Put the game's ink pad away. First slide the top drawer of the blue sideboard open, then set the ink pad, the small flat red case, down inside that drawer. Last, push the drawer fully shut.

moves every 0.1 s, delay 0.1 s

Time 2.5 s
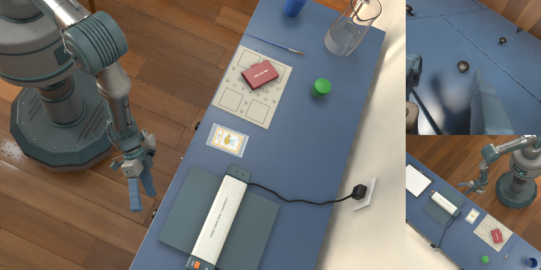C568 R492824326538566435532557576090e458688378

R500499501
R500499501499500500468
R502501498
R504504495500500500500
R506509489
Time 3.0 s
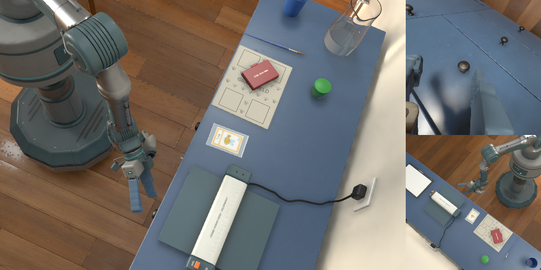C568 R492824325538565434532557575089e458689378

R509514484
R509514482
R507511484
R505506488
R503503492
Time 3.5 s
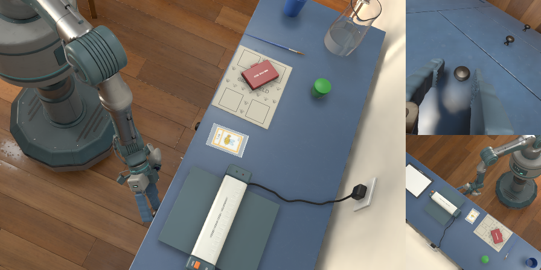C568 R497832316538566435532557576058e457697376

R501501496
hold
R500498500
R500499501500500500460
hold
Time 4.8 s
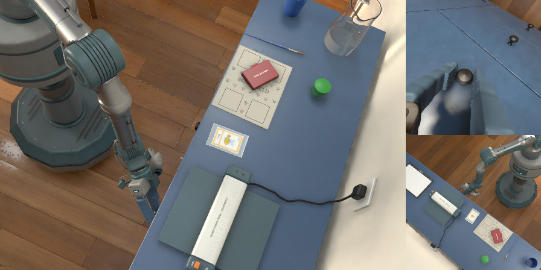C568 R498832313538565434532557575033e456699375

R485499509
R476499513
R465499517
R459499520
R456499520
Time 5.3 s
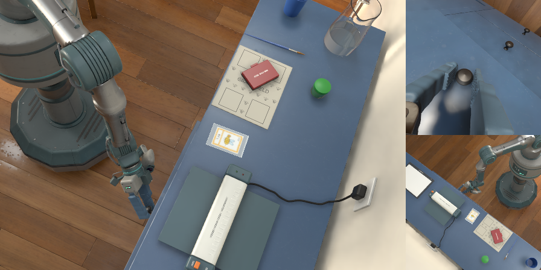C568 R489833316538565434532557575033e453697373

R455499521
R453499521
R453499521
R453499521
R453499521
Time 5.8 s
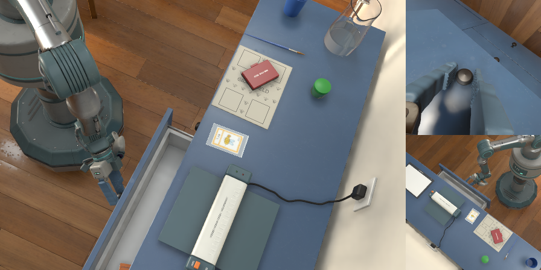C568 R465833327539565434532557575033e443696365

R453499521
R453499521
R453499521
R453499521
R456499520
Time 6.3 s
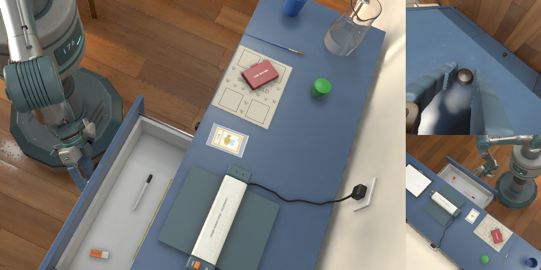C568 R441833337539565434532557575033e424700356

R461499518
R469499515
R476499512
R484499508
R489499506
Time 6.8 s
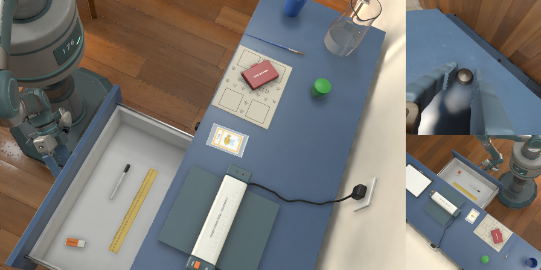C568 R422832345539565434532557575033e402704351

hold
hold
hold
hold
hold
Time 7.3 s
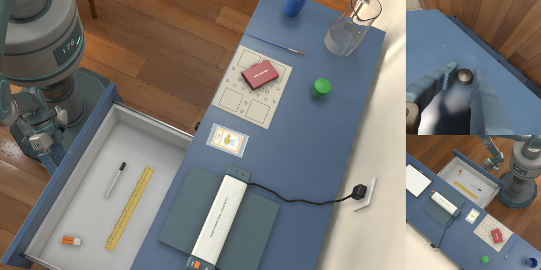C568 R420832346538565434532558575033e398705350

hold
R499499503501500500540
R499499505501500500540
R499494509500500500540
R499488512500500500538
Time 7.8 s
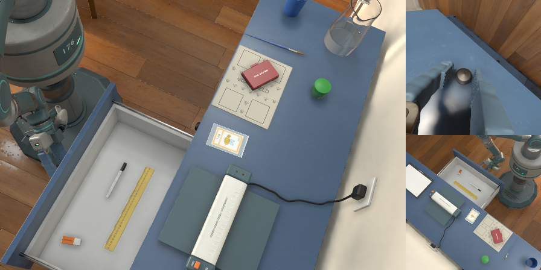C568 R420833347538565435532557576052e398705350

R498481516502500502500
R496474516505501503500
R494468514509501505500
R492465512513501508500
R494462512515501510500
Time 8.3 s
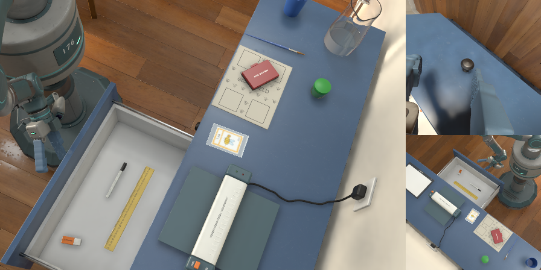C568 R418822354534571439530553579090e399692351

R497462513516500511500
R504462514515498511500
R510462513514497511500
R520462514512495511500
R528464515511494510500
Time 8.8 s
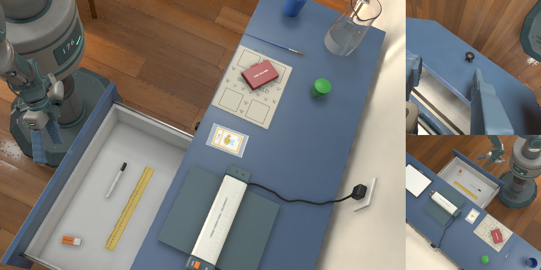C568 R418802361519590461519536591090e410651368

R537467517510493508500
R543470518509493505500
R547476520507492503500
R550481522506492502500
R552485523506493500500
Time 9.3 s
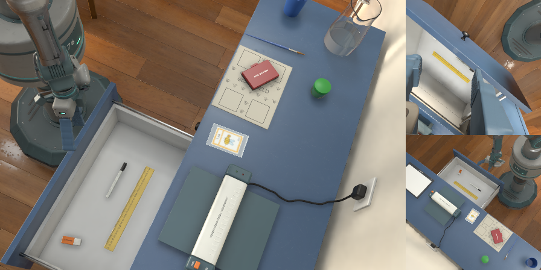C568 R437786370510597477503522597090e425629395

R553488523506493499500
R553491522505492498500
R554492521504493497500
R556492521505493496500
R557491521505493496500
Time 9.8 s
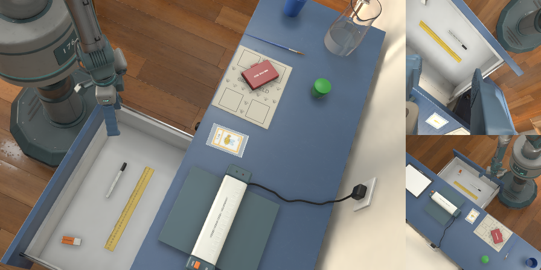C568 R461782382512598487491514599090e437627408

R557490521506492495500
R556491522507492494500
R556491522507493493500
R555491522507493493500
R555492523507492492500
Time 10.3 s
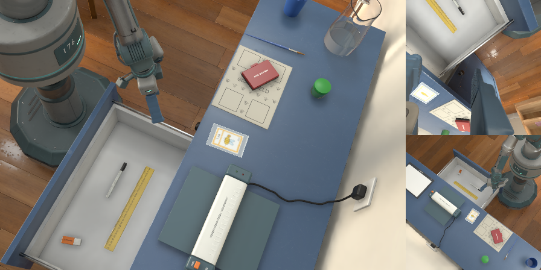C568 R492778396520598501478504597090e446629416

R554494524507492492500
R554495524507492492500
R554496524507493491500
R554497523507493490500
R554497523507493490500
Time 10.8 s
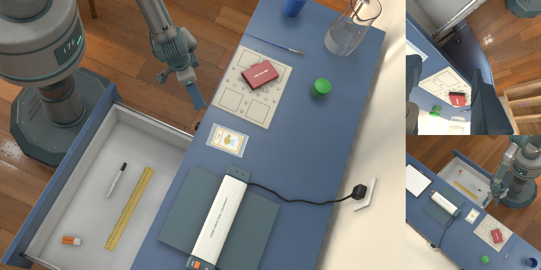C568 R521776409531594517465495593090e455635420

R554498523507493490500
R553499523507493490500
R550499523507494490500
R546498521507494491500
R535498516505495492500
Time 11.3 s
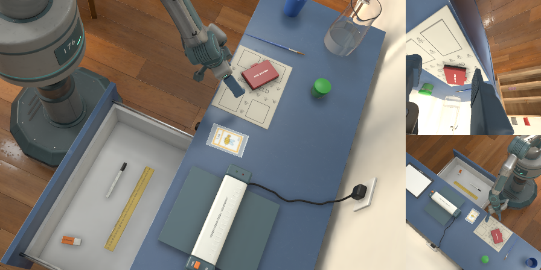C568 R548775423542585533452490587090e466646422

R522498510503497494500
R510498505
R503499502
hold
hold
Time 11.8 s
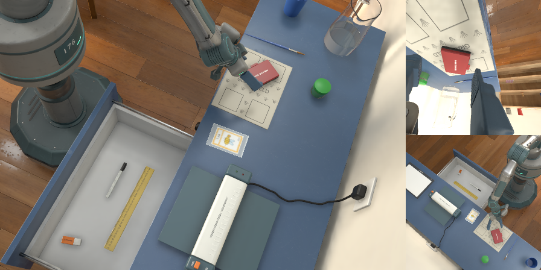C568 R559775428546580540446489584090e471652423

hold
hold
R498498500
hold
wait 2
R503503503
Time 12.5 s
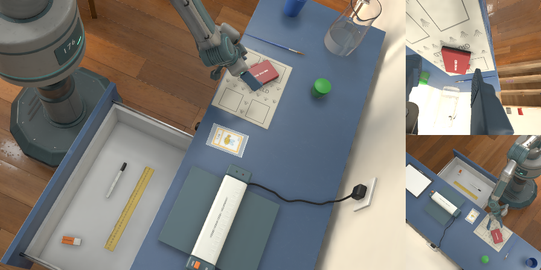C568 R559775428546579540447489584090e471651423

R507509505
R511516508
R512521508
R510520505
R505517502500500499500
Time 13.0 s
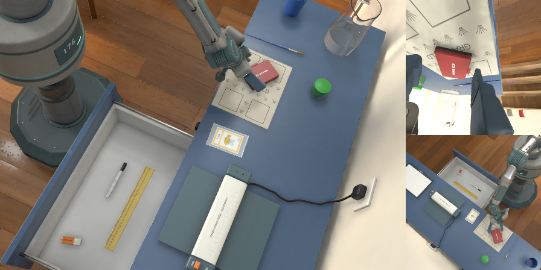C568 R564783431546580540446489584090e475658424

R502511499
R501506497
R501502498
hold
hold
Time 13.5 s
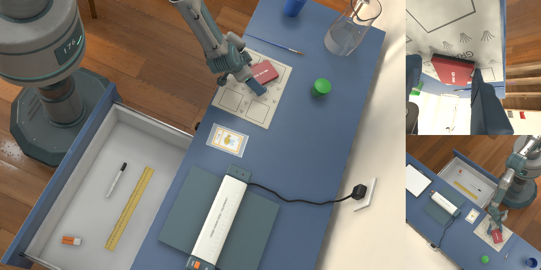C568 R566788431546579540446489584090e478664424

R498498500500500500468
hold
R499499500
hold
hold
hold
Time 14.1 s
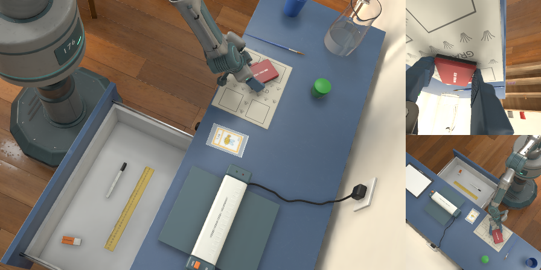C568 R566788431546579540446489584073e478664424

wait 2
R498495500
R497490499
R492483496499501501500
R485478494497502503500
R475476491495505505500
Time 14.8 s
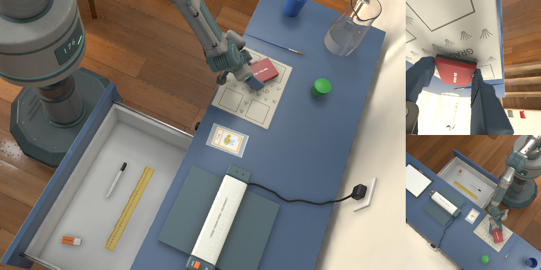C568 R565784430546580539447489584073e476660424

R466478489493508508500
R458480486491511509500
R453482485489512509500
R450484484489512508500
R449486484489512507500
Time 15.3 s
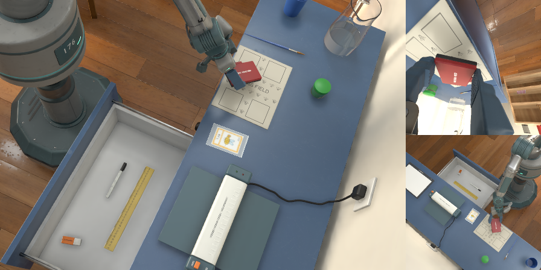C568 R549774424541588523460495592073e464641428

R448489483490513506500
R448492483490513504500
R452497483492511503500
R455501484493510502500
R456505482494510501500
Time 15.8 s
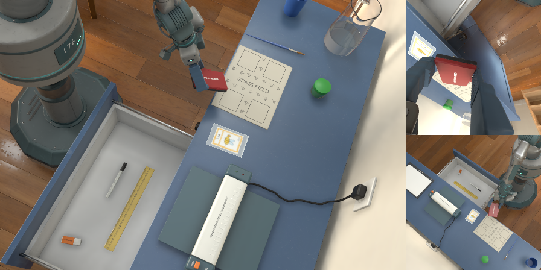C568 R520768413535594495484511598072e451627432

R454510478495510500500
R454517473496510499500
R458523470498510497500
R466528469500510495500
R475530467502510495500
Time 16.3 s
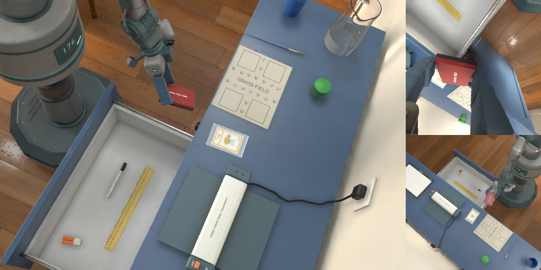C568 R499775400534592482503518598072e447626425

R483533465503509495500
R489534464503508494500
R493535464504508493500
R496534463504507492500
R499533462504506492500
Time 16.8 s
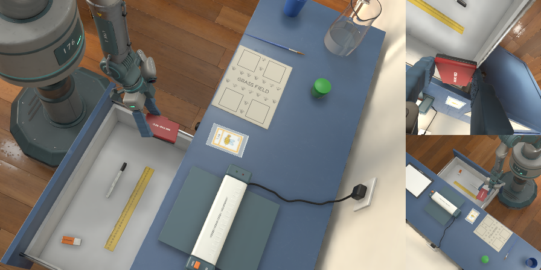C568 R491793381541589483520510598072e452642402

R502532461504506492500
R505531461504506492500
R507530460503506492500
R507528460503506492500
R507525462503506492500
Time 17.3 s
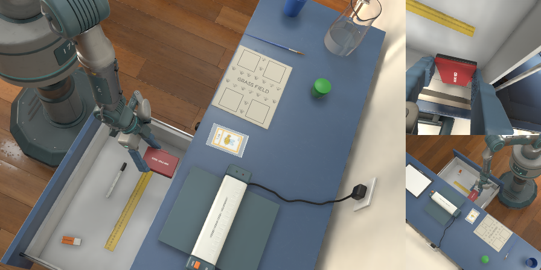C568 R494812360552584486531497595072e450664381

R506520469502505494500
R504514478500503496500
R502507488500502498500
R500501496500501499500
R500498500
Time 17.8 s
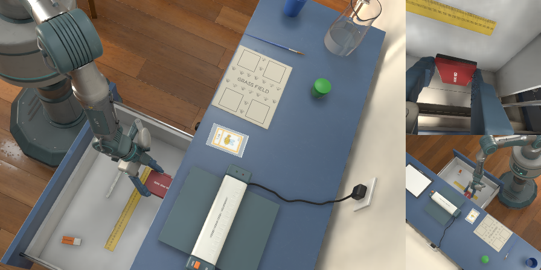C568 R497823345559580486537489592072e446679372

hold
hold
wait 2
R500498502
hold
hold
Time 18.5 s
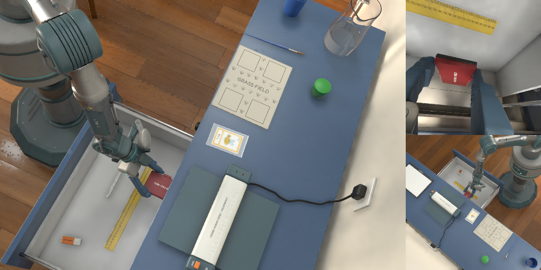C568 R497822345559580485537489592072e446679372

hold
R502507500
R505517500
R508530499
R510537498
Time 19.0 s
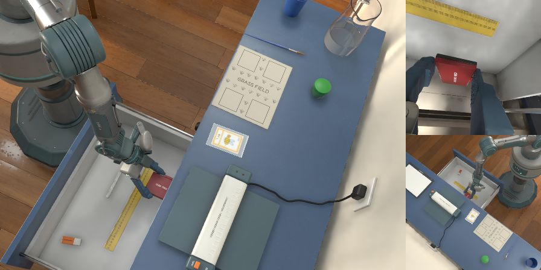C568 R499828345559580486537489592072e448683371

R508536499
R506529499
R503521500
R501515501
R500508501
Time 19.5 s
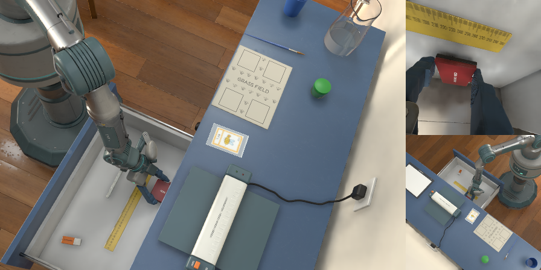C568 R502845344559580486537489592072e451700371

R500503501
hold
R499501502
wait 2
R500501502500500499518
hold
R501500504
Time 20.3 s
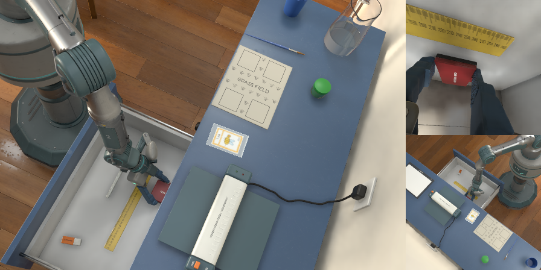C568 R502846344559580485537490592072e451703371

R501498504
R500493504
R499488503500500500500
R496481503
R491473503500500501500
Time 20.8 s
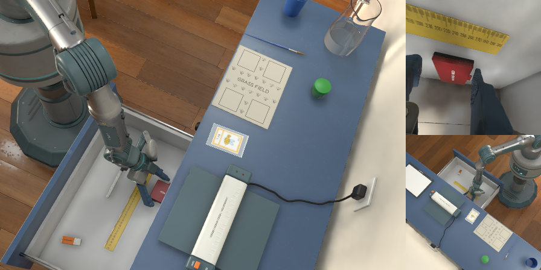C568 R503844345559579485537490592090e452701371

R484465503500499502500
R477460504500499502500
R472458505500499503500
R469457506500499504500
R466457506499499504500
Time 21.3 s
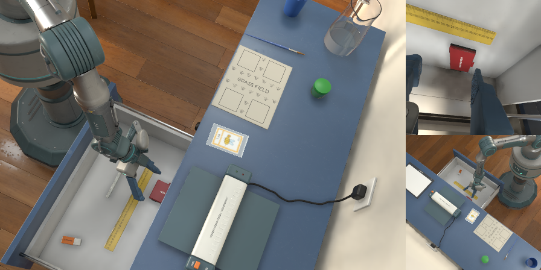C568 R493826346556581485537492593090e446681371

R464458507499500504500
R461461508499500503500
R459464508499499503500
R456469510499500502500
R454472511499500500500
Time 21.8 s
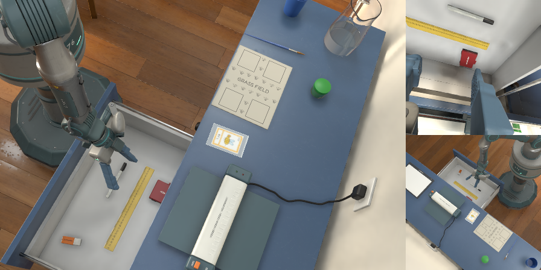C568 R475807349552584483537496593090e432657373

R453475512499500499500
R451478512498500499500
R450481513498501499500
R449485514498501499500
R450493513498501499500
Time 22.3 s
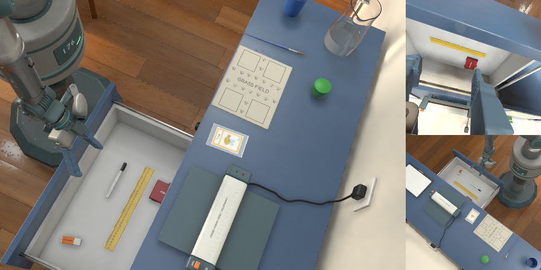C568 R447792354553583480538499593090e411645373

R452502511498501498500
R458516507498501498500
R466529503499501498500
R479538498499501498500
R489540496499500498500
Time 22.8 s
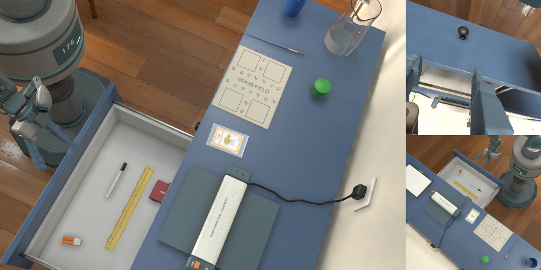C568 R423797358556580476539500592090e387652365

R496533497
R498521498499500499500
R499509500
hold
hold
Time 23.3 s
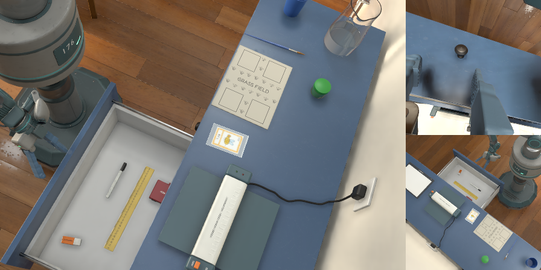C568 R421813356558578475539500592090e382669357

R504498498
R508499496
R510499496
R510499497
R512498495500500500500
